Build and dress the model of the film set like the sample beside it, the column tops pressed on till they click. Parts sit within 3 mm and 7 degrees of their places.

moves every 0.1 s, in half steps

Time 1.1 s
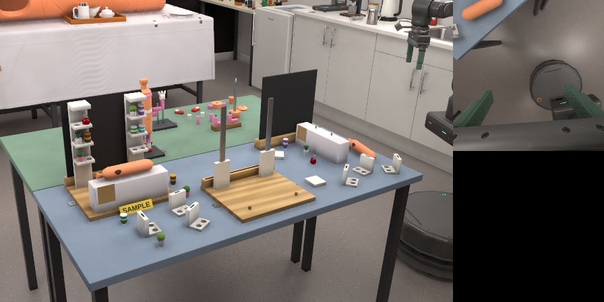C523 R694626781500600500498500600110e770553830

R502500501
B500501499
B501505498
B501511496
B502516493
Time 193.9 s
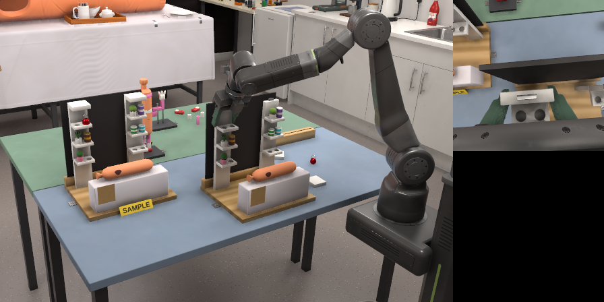C523 R500647651475589538584500554057e598561615

hold
R503498499500500500510
R503498499500500500509
hold
hold
R505494496
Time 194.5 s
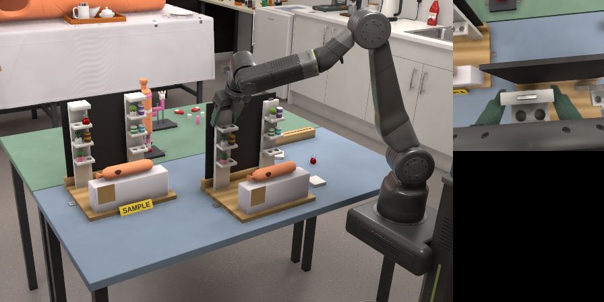C523 R500647651476589538584500554066e598561615

R512484486
R520470475
R530454466500502500500
R542450473498506499500
R558458497499512497500
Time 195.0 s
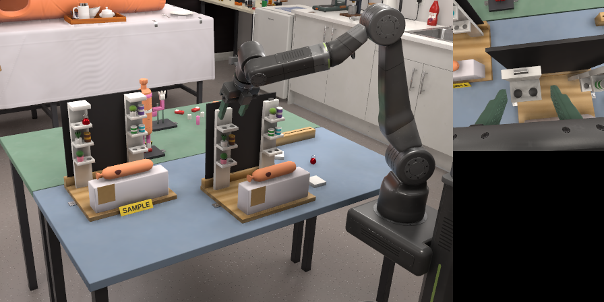C523 R507637645477590538586500552066e607558613

R573466526498520495500
R584472547498528495500
R594476558498530495500
R598478562499530493500
R598480562499530493472
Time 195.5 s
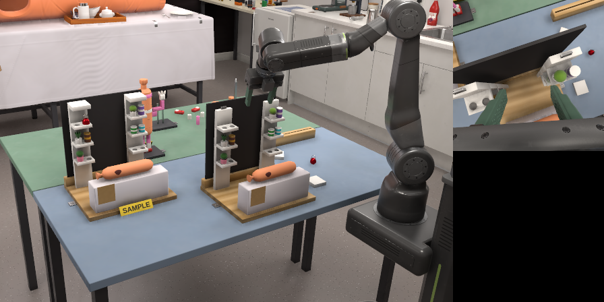C523 R531631658492591541596496529066e621554615

R598486562499530493500
R599490560501528494500
R598494562502526492500
R598506562505522491500
R592522561507518490500
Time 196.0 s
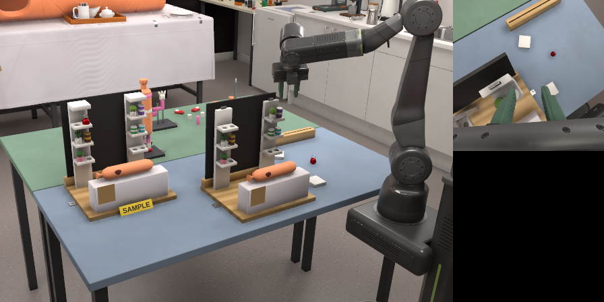C523 R557630675507590543599489506038e633552617

R582540558507514492500
R569562558505512496500
R557578554503514499500
R548586551499514502500
R544590549498514504500
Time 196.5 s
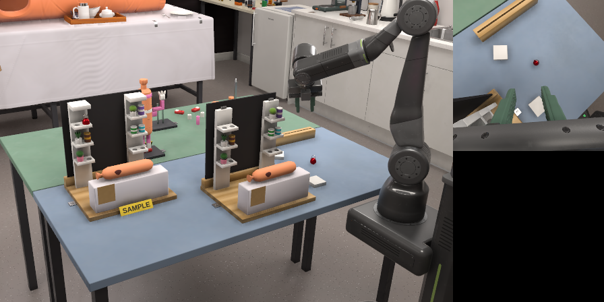C523 R573649689514589543599488493038e632552619

R540592549500514504500
R536594547499514506500
R533594545498516508500
R533594545498516508500
R531596544498514508500
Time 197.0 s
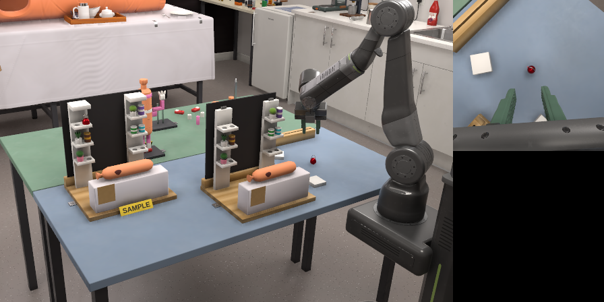C523 R582675702515591539598493479038e619555631

R529596543498514508500
R527592542497514510500
R525582538500514509500
R519560528501510507500
R512538516500506504500
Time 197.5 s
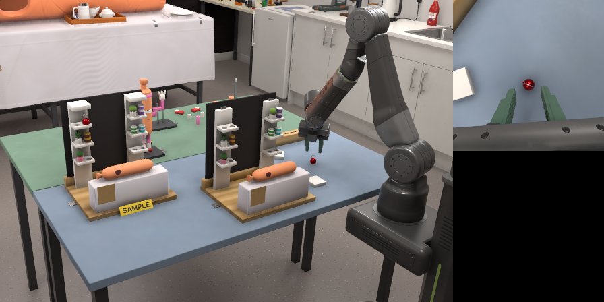C523 R588695712513593536595499469038e606564649

R506516506
hold
hold
R502506501
R503520504
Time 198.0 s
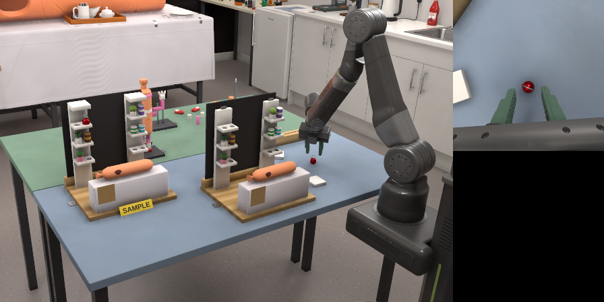C523 R588698712512593536595500468038e605565652

R502532508500502500500
R502536508
R502532508
R503524504
R502512501
